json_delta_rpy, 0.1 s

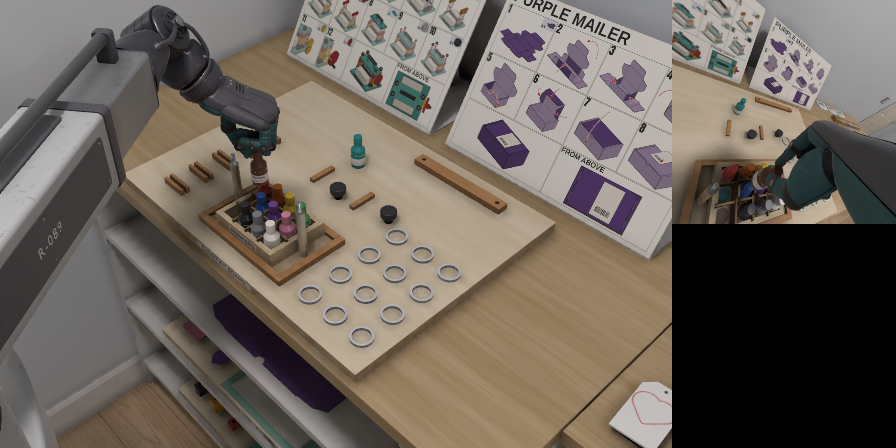R 502 461 174, 0 0 -100, 94 -34 0, 0, tips 22 35 122, 21 62 122, 5 29 74, -9 31 82, -18 33 72. Base. Camera 232 -449 868, 30 68 -67, 91 -42 -3

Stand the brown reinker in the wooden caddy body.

{"arm": {"position": {"x": -12.6, "y": 7.1, "z": -11.2}}}
